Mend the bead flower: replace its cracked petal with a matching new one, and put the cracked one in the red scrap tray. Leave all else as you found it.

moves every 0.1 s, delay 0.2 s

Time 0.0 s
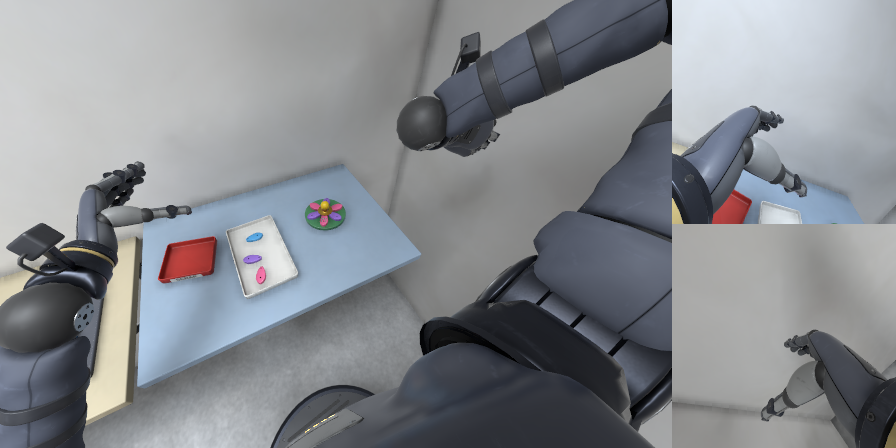C549 R565560373519527594594523475096t515488623i521606624m504606625r487607622l472604602e583495305 L422572329547527584577534446096t515512623i521394624m504394625r487393622l472396602e407624219

hold
R500497500 L500497500
R500490500e500491499 L500490500e500491501
R500481500e500482500 L500481500e500482500
R500476499e500477499 L500476499e500477500
R500475499e501477498 L500475499e499477502
R500477500e500478499 L500477500e499478501
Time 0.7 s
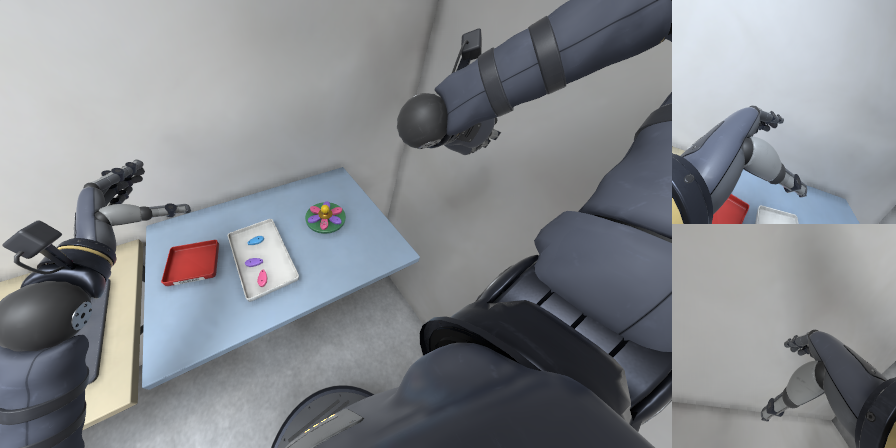C549 R565560374519527594594523475096t515488623i521606624m504606625r487607622l472604602e583496304 L422571329547527584577534446096t515512623i521394624m504394625r487393622l472396602e407625219

R500483500e499480503 L500483500e501480497
R500492500e499488505 L500492500e502487495
hold
hold
hold
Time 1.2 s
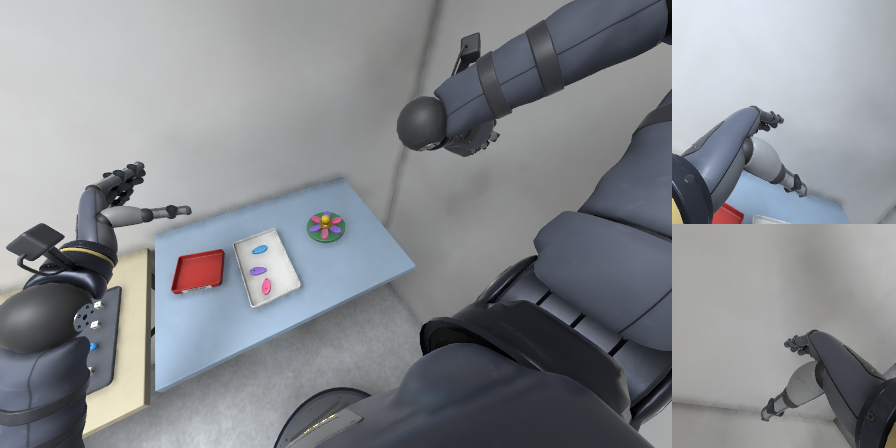C549 R565561373519527594594523475096t515488623i521606624m504606625r487607622l472604602e583495305 L422572329547527584577534446096t515512623i521394624m504394625r487393622l472396602e407624219

hold
hold
B504500492
B512500476
L500500502 B522499457
R501502503 B528499446
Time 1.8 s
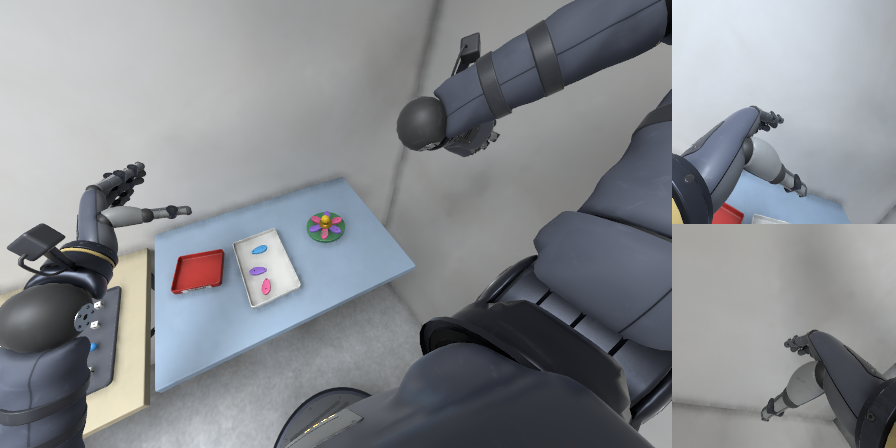C549 R565560374519527594594523475096t515488623i521606624m504606625r487607622l472604602e583495306 L422571329547527584577534446096t515512623i521394624m504394625r487393622l472396602e407624219

L501502505 B529499445
B525499452
B517499465
B507500485
R499498497 L499498495
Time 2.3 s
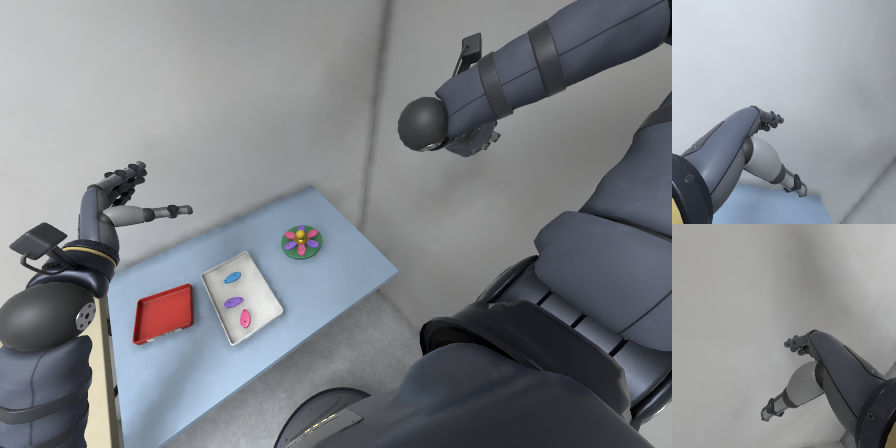C549 R565561373519528594594523475096t515488623i521606624m504606625r487607622l472604602e584495304 L423572329547528584577534445096t515512623i521394624m504394625r487393622l472396602e408624218

hold
hold
hold
hold
hold
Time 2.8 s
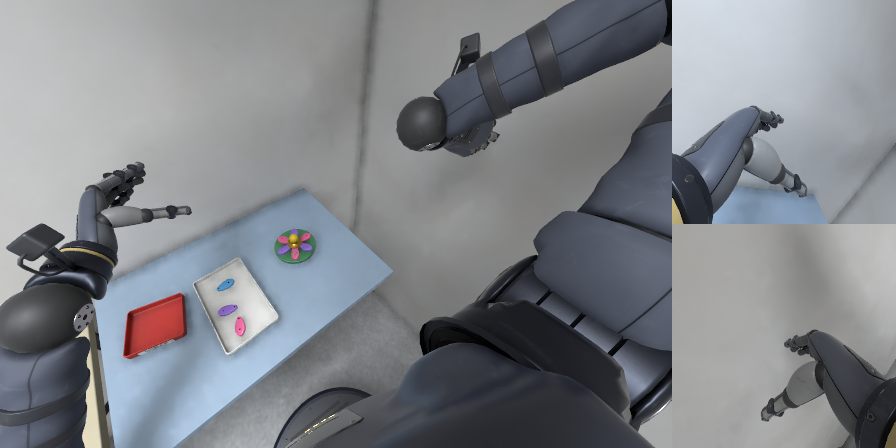C549 R565560373519527594594523475096t515488623i521606624m504606625r487607622l472604602e583495306 L422572329547527584577534446096t515512623i521394624m504394625r487393622l472396602e407624219

hold
hold
hold
hold
Ri499500500m500493500r500499500
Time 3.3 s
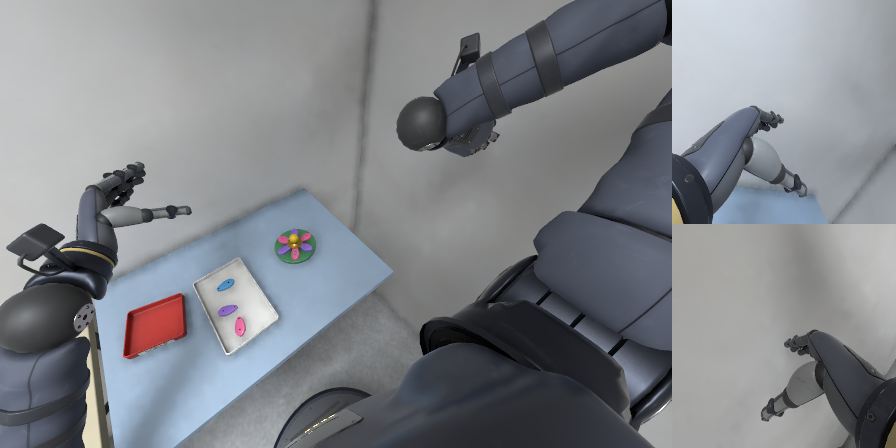C549 R565561373519527594594523475096t515488623i521606624m504606625r487607622l472604602e583495305 L422572329547527584577534446096t515512623i521394624m504394625r487393622l472396602e407624219

Ri497500500m500467494r500480501l501492504
Ri495500500m501445473r501448487l503463506
Rm502451457r502438457l507439486
Ri497500500m502474462r502461448l506449460
Rm501493480r502488463l504476456
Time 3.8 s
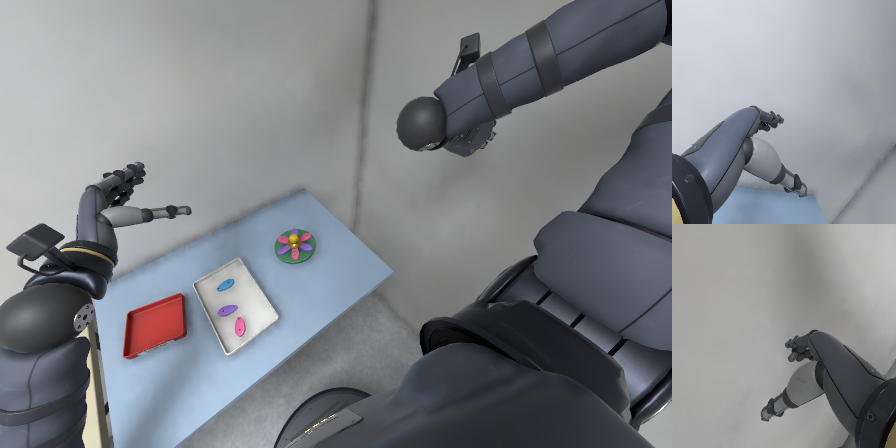C549 R565561373519527594594523475084t515488623i518605624m504569616r488579621l473590608e583495305 L422572329547527584577534446096t515512623i521394624m504394625r487393622l472396602e407624219

Rm500498493r501499488l500497472
Rm500500495r500500498l500500492
Rr500500497l500500496
Rr500500498 Li499500500m500507500r500502500
Rr500500498 Li497500500m500533494r500520501l501508504
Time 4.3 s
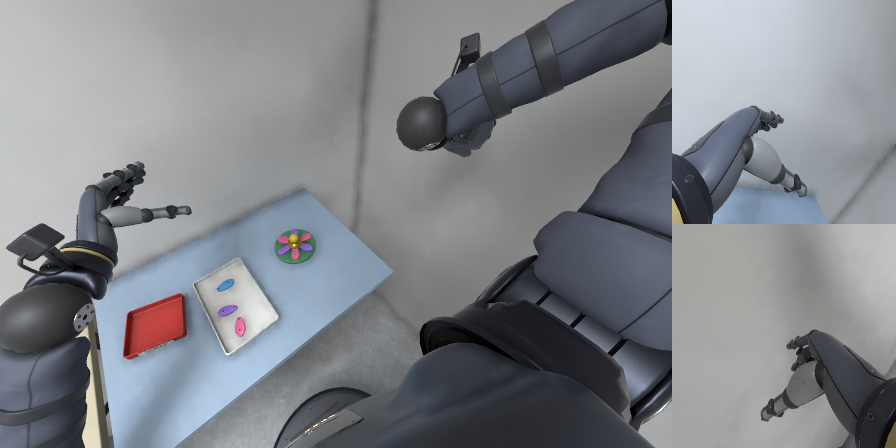C549 R565561373519527594594523475072t515488623i515605624m506543577r490540569l479539562e583495305 L422572329547527584577534446096t515512623i521394624m504394625r487393622l472396602e407624219

Li495500500m501555473r501551487l503537506
Lm502549457r502561457l507561486
Li497500500m502525462r502540448l506551460
Lm501507480r502513465l504524457
Lm500502493r501501488l500503472
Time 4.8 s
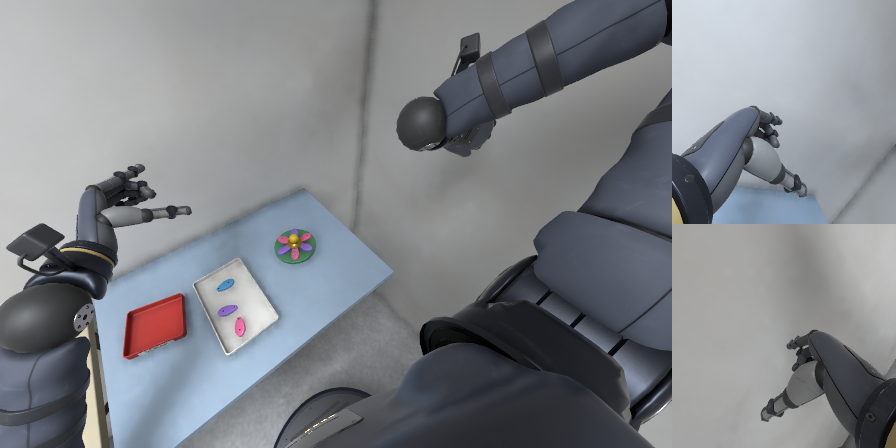C549 R565561373519527594594523475072t515488623i515605624m506544575r490540567l478539559e583495305 L422572329547527584577534446075t515512623i517396624m505449598r488448605l475437606e407624219

Lm500501495l500500492
Rt500504501i500492501 Lt500496501i500508501r500499496l500500496
R498501500499502503500t500512501i500484501e508507502 L502502500499500500500t500488501i500516501
R496502499498504508500t500512501i500485501 L504505501497500500500t500487501i500515501
R493503499496507516500t500513500i500487500 L508510503494500499500t500487500i500513500r500500499
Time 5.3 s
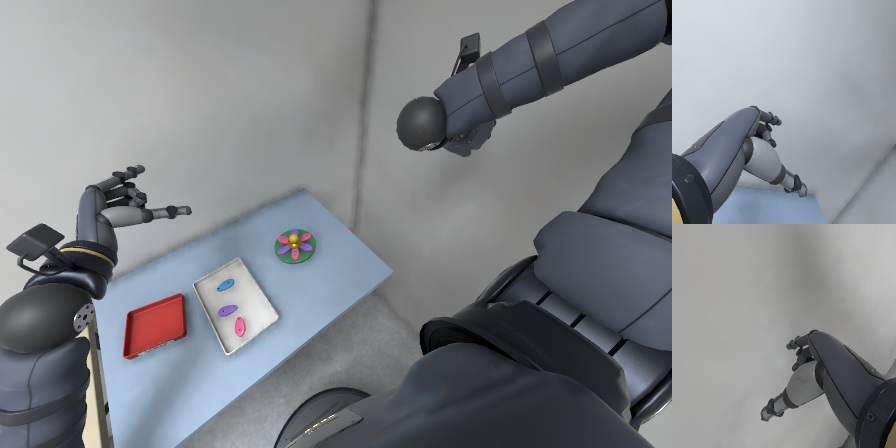C549 R565561373519527594594523475069t515489623i515602625m506544575r490540567l478539559e583495305 L422572329547527584577534446069t515511623i515398625m506457575r490460569l479462562e407624219

R489505498494510523500t500512500i500487500 L512515504492499499500t500488500i500513500
R484507497493514531500t500513500i500488500 L516522505489498500500t500487500i500512500
R481509497492518538500t500512500i500488500 L519527506487498501500t500488500i500512500
R480510498492522542500t500511500i500495500 L522530508486497501500t500489500i500505500
R480510498492524543500t500509500i500495500 L524532509485496502500t500495500e514501516
